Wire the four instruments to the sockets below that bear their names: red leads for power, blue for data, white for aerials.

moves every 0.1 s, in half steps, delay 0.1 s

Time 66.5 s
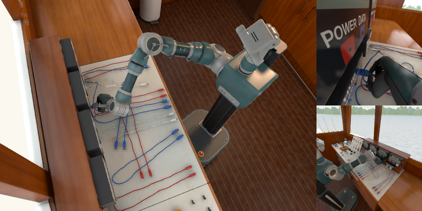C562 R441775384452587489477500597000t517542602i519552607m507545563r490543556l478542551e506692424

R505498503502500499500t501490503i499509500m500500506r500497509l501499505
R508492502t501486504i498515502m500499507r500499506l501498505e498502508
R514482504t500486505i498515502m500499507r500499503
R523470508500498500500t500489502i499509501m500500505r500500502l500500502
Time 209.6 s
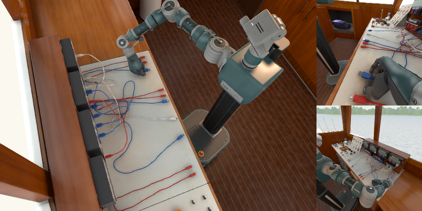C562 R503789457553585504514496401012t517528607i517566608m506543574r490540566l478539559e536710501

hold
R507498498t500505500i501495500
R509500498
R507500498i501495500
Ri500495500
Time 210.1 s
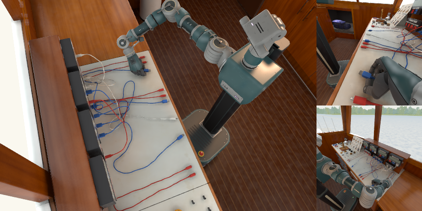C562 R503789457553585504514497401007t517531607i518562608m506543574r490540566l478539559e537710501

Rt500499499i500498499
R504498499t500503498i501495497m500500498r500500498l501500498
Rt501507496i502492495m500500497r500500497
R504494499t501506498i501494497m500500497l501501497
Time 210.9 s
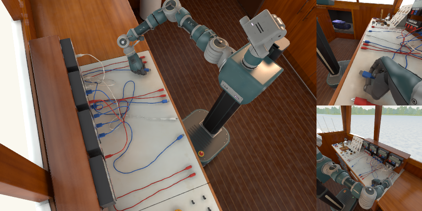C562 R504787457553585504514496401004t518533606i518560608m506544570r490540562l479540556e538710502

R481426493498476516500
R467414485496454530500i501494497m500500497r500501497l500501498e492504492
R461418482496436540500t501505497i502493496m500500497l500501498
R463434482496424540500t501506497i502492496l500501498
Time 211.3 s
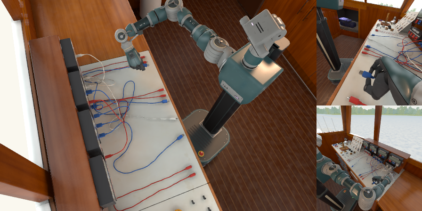C562 R499774456542590510530497405004t518533606i518560608m506544566r490540559l479540554e539710503

R465448485506418531500t501507496i502491495m500501498r499501498l500501498
R465454485517414523500t500508496i501490495
R465460485523410523500t500510495i501489494r499501499
R466464487524408527500m500501499r500502499
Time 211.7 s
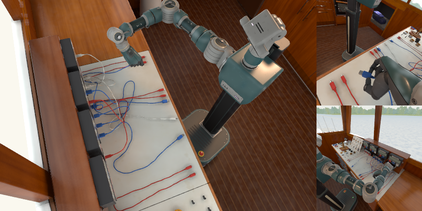C562 R490762454508596528576512436004t518533606i519560608m506544563r490542556l478542551e531708497

R468466489516406533500t501508496i502490495
R467466491507404535500t501507497i502491496
R464468495498404532500t501506497i502492496
R458472493493406525500t500503498i501494497
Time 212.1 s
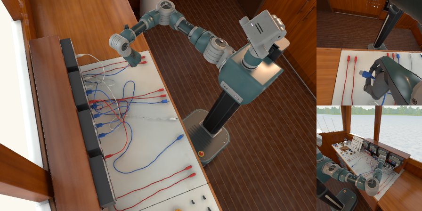C562 R481755451465589530593537498005t518533606i518560608m506545563r490543556l478542551e527706492

R457474491494408517500
R453474490496408509500
R451474489505410503500
R448476486515412504500
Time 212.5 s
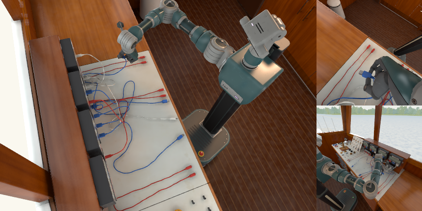C562 R470749449444583495570550552005t518533606i518560608m506545562r490543556l478542551e530707496

R444478483527414509500t500505498
R441480482536416513500t500506497i501492496
R433482479544418515500t501507496i502491495
R426484475547424516500t501508496i502490495
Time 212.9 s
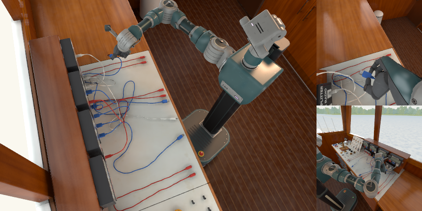C562 R458745445450583476523540589005t518533606i518559608m506545562r490543556l478542551e528706494

R415490470547432516500t501509495i502489494
R410496466546442514500t501510495
R417506468532462511500
R433512472517482506500
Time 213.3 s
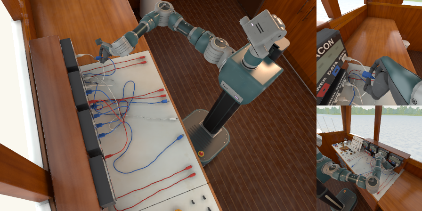C562 R441743440452586479473508596005t518533606i518559608m506545562r490543556l478542551e523706488

R455512482
R472508489
R487504495t500508496i502490495
R497502497t500505498i501493497
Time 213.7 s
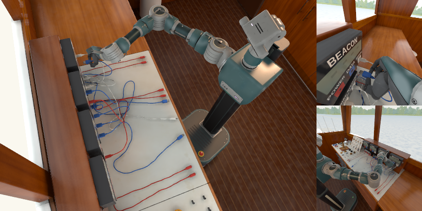C562 R429745436452586482465500594005t518533606i518559608m506545562r490543556l478542551e517706481

Rt500503498i501495497
hold
hold
R491498494501490504500
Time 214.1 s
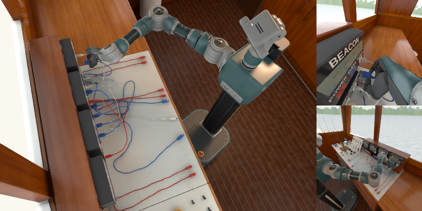C562 R429745435452586482465500594005t518533606i518560608m506545562r490543556l478542551e517706480

R481496487500482508500
R482496489500486506500
R489496495
R493498496
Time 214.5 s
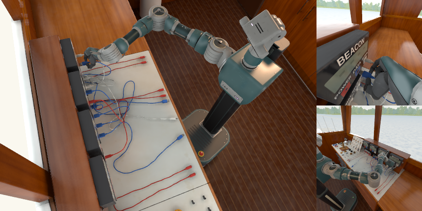C562 R425745434450584478458499591005t518533606i518560608m506545562r490543556l478542551e517706481

R493498496
R495498495
hold
R501498498t500504498i501493497
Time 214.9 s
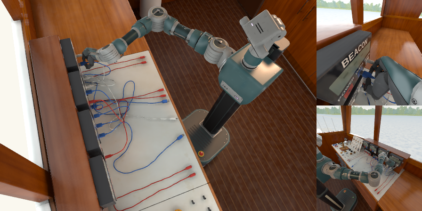C562 R423745433450584478458498591005t518533606i518560608m506545562r490543556l478542551e516706479

Rt500505497i501492496
Rt501507497i502491496
Rt501508496i502490495
Rt501509495i502489494
hold
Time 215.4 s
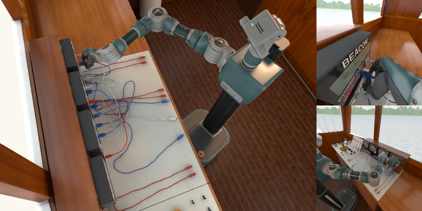C562 R423745433450584478458498591005t518533606i518560608m506545562r490543556l478542551e516706479

R501498498t501513493i503486491m500500501r500500501
R497496495t503523486i505477484m500499502l500500501
R494494490499502502500t504530477i507471475m500499501
R493494488498504501500t505531477
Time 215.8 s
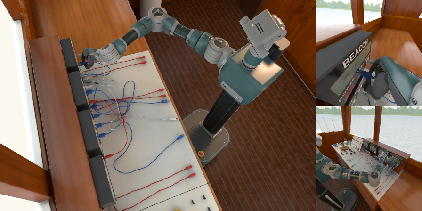C562 R423745433450584478458498591004t518533606i518560608m506545563r490543556l478542551e516706479

R493494486498504501500t505532476i508470474m500500499
Ri508469473r500500499l501500499
R498498493499502502500m500501499
hold
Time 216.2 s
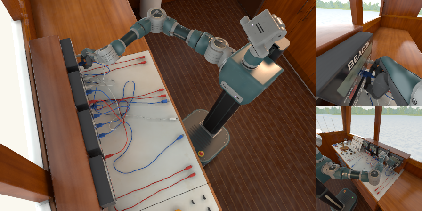C562 R422744431449583479460499592003t518536606i518562608m506544563r490543557l478542552e515706476

Rt504528477i509467471
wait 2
R502498501t502516490i504479488
R505498503t500500501i500499500
R505498505t500499500i500501500
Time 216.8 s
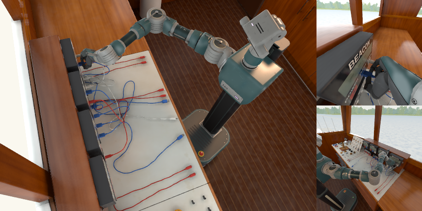C562 R422744431448583479461499592003t519536606i518562609m506545563r490543556l478542551e514706476

R505498505t499498500i499503500
R509498506502502494500t500498499i499503500
R514500508503504488500t500497500i499503500
R517500506506506485500t500496501
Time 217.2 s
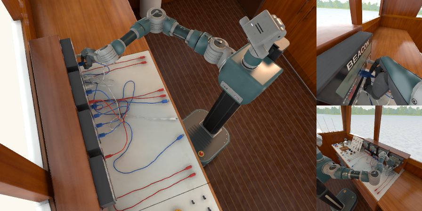C562 R422745432450584480461499592007t518533606i517565609m506545563r490543556l478542551e515706477

R517500506506506485500t500497500
R512500503503504488500t500497500m500499502r500499502l500499501
R508498500i500500499m500498506r500498504l500498504
R504498499i500499499m500498507r500499503l500499503
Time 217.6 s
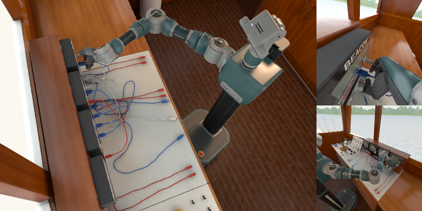C562 R425745434458589484464500593011t518529606i517567609m506545564r490542557l478541551e514706475

Rt499499500m500499507r500499506l501499505
Rm500500506r500499505l500500503
Rr500500504l500500503
Rt500505500i501495500m500501503r500499504l500499503
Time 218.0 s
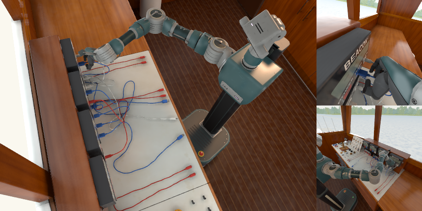C562 R425745434458589484464500593011t517528606i517566608m506543572r490541563l478540556e514706475

R502498501
R501498502499502502500i500495500m500500501
Ri500495500
Rt500501500i500495500
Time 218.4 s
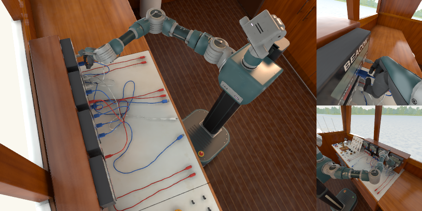C562 R425745434457589484465500594004t518533607i518561608m506544574r490540566l478539559e514706475

Rt500501500i501495500
R502500501t500503500i501495500
Rt500503500i501495500
R501498498500502500500t500504500i500495500
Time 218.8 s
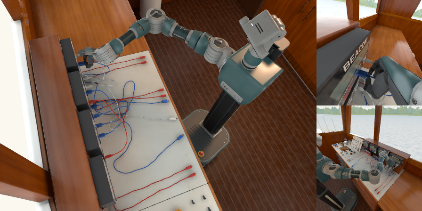C562 R425745434457589484465500594000t517535607i519555608m506543574r490540566l478539559e514706475

R500498494499504502500t500502498i500497498m500500499r500500499
R496498491499506502500t501510494i502490493m500500497r500500498l501501498
R492498490499506504500t503516490i504484489r500500497
R491498487499506504500t503519488i504482487m500500497r500500497l501501497
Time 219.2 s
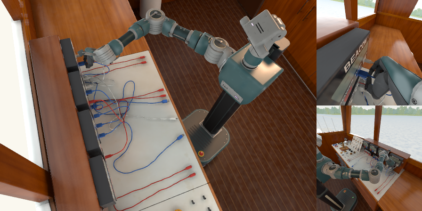C562 R424746434456589485469500595000t517537606i519553607m507543573r490540565l479539558e513706474

R489498485499506504500t503518489i504483488m500500497r500500497
R486496484499506504500m500500497r500500497l500500498
R484496483499506504500t503517490i504483489m500500497r500500497l500500498
R482494483m500500497r500500497l500500498
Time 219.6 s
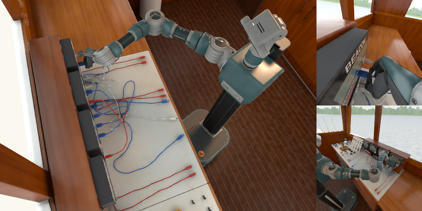C562 R424746434454588488474500596000t517538605i519552607m507544569r491540561l479540555e512706472

R482494483
Rm500500497r500501497l500501498
hold
Rm500500497l500501498
Rm500501498r499501499
hold
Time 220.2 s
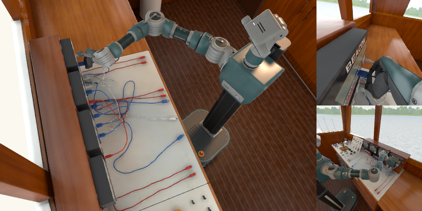C562 R424746433453587489475499597000t517538605i519553607m507544564r491541557l479541552e511706470

R488494489499498502500t503515491i503485490
R501496498499500502500t502505496i501496496m500501503r500500503l501499502
R506498502500502500500t501494500i499508500m500499505r500501505l501498505
R508498500t500490503i498513501m499499509r500499507l501498507
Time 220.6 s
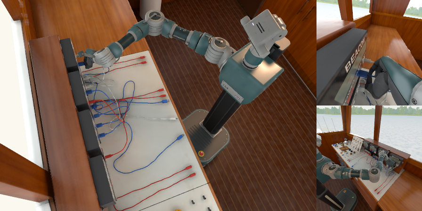C562 R424746433452587488475499597000t517538604i519553606m507545565r490541558l479541553e512706471

R515492500t500488504i498513502
R529486501t501489503i499508501m500500505r500500502l500500504
R556480507t501497500i500502500m500500503r500500502
R589478515t500501499i500499500r500500502l500500501
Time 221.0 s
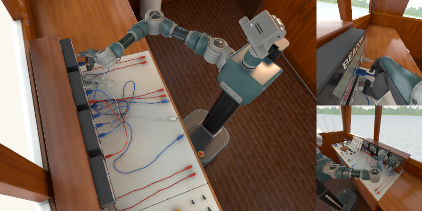C562 R428745433452587489476499597014t517526607i517567608m506544573r490541564l479539559e513706473

R611484527491516494500
R618496539478542482500
R600506538472556474500
R569510528474556475500
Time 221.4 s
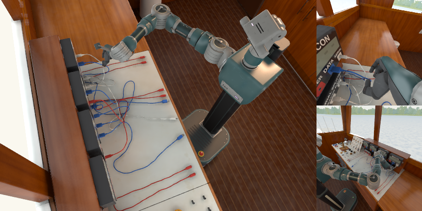C562 R450743440457589488494510599012t517528606i517566608m506543574r490540566l479539560e519706484

R546510520477550477500
R538508520480548480500
R538508522480550480500
R537508524480556480500
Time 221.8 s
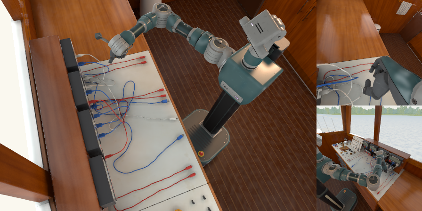C562 R459746444466593487531524592012t517528606i517566608m506543574r490540566l479539560e521706486

R537510524480558480500
R537514524480564480500
R542518530478578480500
R545522532481590478500
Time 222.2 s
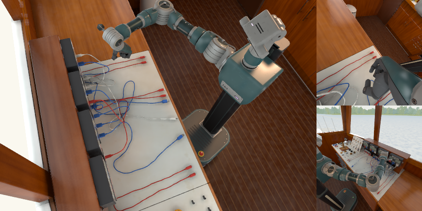C562 R467749449474596486571529565012t517528606i517566608m506543574r490540566l479539560e523702488

R545524534485594479500
R541526533492594481500
R538526535502592484500
R536528536513592481500
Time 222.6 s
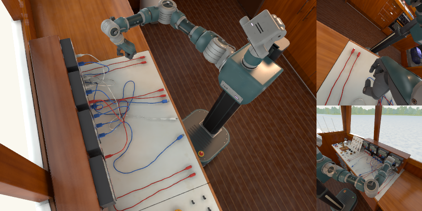C562 R476754456481598493598520504012t517528606i517566608m506543574r490540566l479539560e528706494

R534532536521590476500
R530536537526590470500
R528540542531590461500
R527544548531588454500
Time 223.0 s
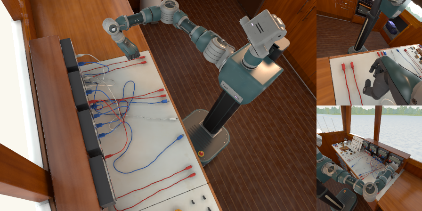C562 R483761465503599515583506445012t517528606i517566608m506543574r490540566l479539560e532709497

R525548554527584451500
R521552555520574456500
R515550554512554470500
R511544546506532485500
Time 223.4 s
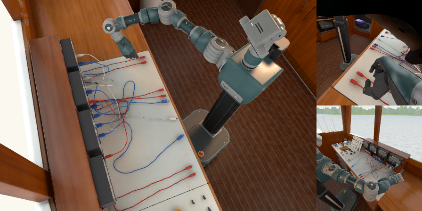C562 R488771476546587517541497409012t517528606i517566608m506543574r490540566l479539560e530709496

R506532533502514494500
R502520517
R500510506
hold
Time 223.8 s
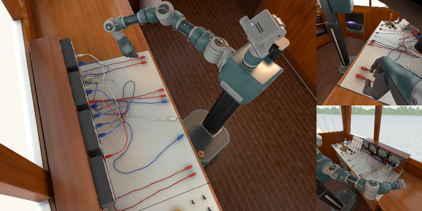C562 R489778482551585514531496405012t517528606i517566608m506543574r490540566l479539560e528709494

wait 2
R504498499
R506498500
R526500503491502496500
R553506503477504492500
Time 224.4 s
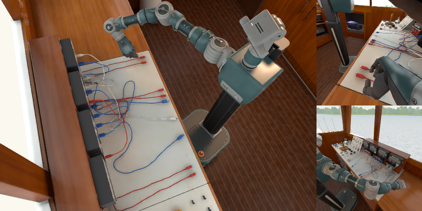C562 R489778482551585514532496405012t517528606i517566608m506543574r490540566l479539560e528709493

R552520505475504492500
R532532502481502495500
R513536499488502497500
R507532498
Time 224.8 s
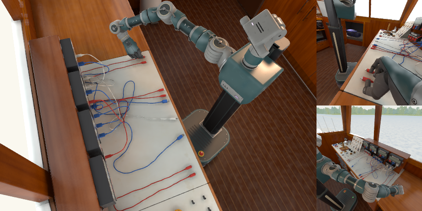C562 R497783483555583500529480406012t517528606i517566608m506543574r490540566l479539560e530710496

R505524497
R504518499
R501510502506500502500
R500506508512500503500
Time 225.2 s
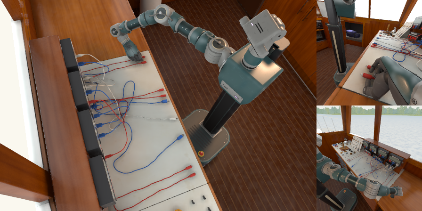C562 R497788482556583499528479406012t517528606i517566608m506543574r490540566l479539560e527711492

R501504511519500505500
R501504511527498509500
R502502509521500507500
hold
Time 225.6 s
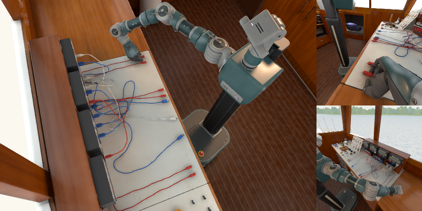C562 R496789485552585512530495405011t518529606i517566608m506543574r490540566l479539560e529711495

R502498499502500501500
hold
hold
hold
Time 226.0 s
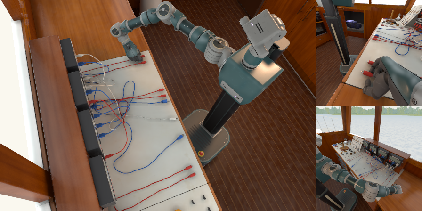C562 R496789485552585513529497404011t518528606i517566608m506543574r490540566l479539560e530710496

Rt499499501
hold
hold
hold
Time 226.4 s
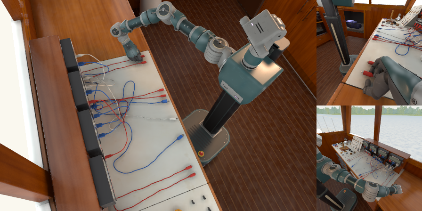C562 R496789485552585513529497404011t518528607i517566608m506543574r490540566l479539560e530710496

R503498497t500503500i501496500
R505498495t500505500i501495500
R506498493i501495500
Ri500495500
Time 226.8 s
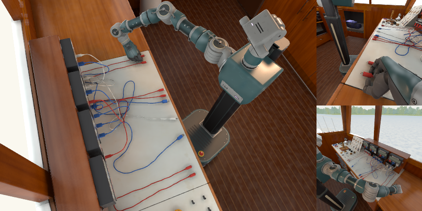C562 R496789485552585513529497404007t518531607i518562608m506543574r490540566l479539560e530710496

Ri500495500
Rt500501500i500495500
R504496499t500500499i500497499
R504494499t501506497i502493496m500500498r500500498l500500498
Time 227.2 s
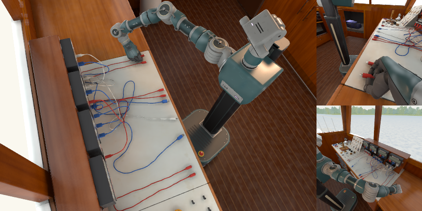C562 R497789484552585513529497404003t517533607i518558609m506543574r490540566l479539560e530710496

R502486499t501511494i502489493m500500497r500500497
R503476497t501512494m500500497l501500497
R505462487i502490495m500500497r500500497
R505450472499496502500m500500497r500500497l501501497
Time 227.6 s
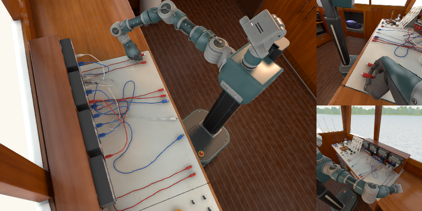C562 R497786484552585513529497404001t518534606i519557607m506543571r490540563l479539557e532710497

R495432447497478510500m500500497
R484420426493454519500m500500497r500500497l500500498
R477424420492432523500m500500497l500500498
R474438431493422521500i501489494m500500497r500501497l500500498
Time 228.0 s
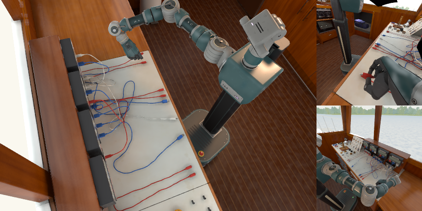C562 R494772473540590520550497413001t518534606i520557608m506543567r490540560l479540555e535709500

R481462454496438514500
R490480475500464506500m500501497r500501498l500501498
R497490489503478503500
R497490489501480502500
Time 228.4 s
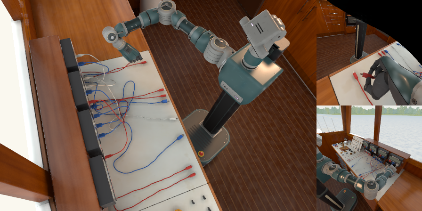C562 R489766465522593531578502438002t518534606i519557608m506544564r490541557l479540552e529708495

R497490487501480502500m500501499r499501499l500501499
R495492486503482503500
R497492489505480503500
R497488489504480501500r500501499
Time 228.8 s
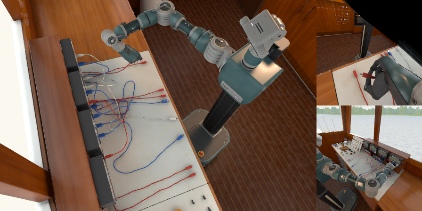C562 R488764463515592535586505450002t518534606i519557608m506545563r490542556l478542551e527707492

R497488489503480503500
R489482480504460507500
R480474466506430516500e477458469
R470466455503408521500e479454470
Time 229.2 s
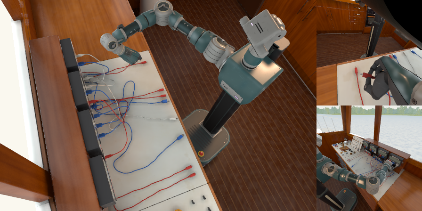C562 R485762460503592540595509471002t518534606i519557608m506545563r490543556l478542551e524705489

R467468452500400523500e488476482
R466472456495400519500e497494495
R463474459494400517500e505498505
R457474458493400511500
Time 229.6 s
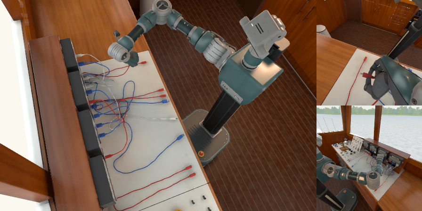C562 R476756449463589526589525539002t518534606i519557608m506545563r490543556l478542551e521699485

R455474457495402505500
R450476454500404500500
R446476453507406496500
R438478451518408501500
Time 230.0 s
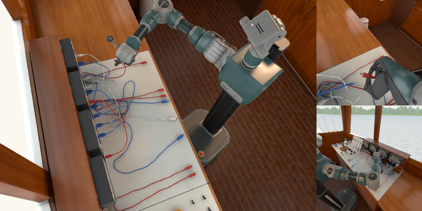C562 R465751439453588493542529586002t518534606i519557608m506545563r490543556l478542551e522699486

R431480449526412511500
R423482447530420518500e483498477
R413484444532430521500
R412490450527448517500
